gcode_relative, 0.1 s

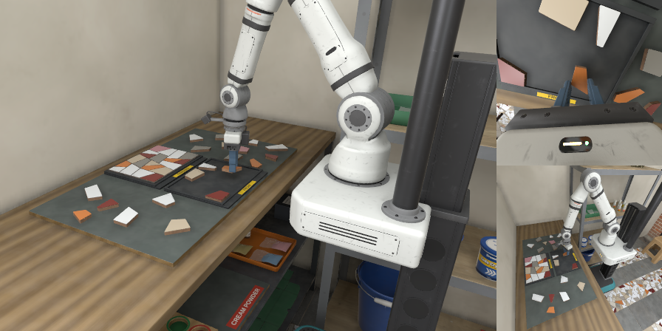R 441 -38 58, 0 0 -100, 37 -93 0, 31. Base. Camera -115 985 573, 41 -82 -40, -89 -46 4

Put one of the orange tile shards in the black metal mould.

G91 G1 X-1.8 Y0.9 Z-1.1 A-0.1 B-0.2 C0.5 S24.8
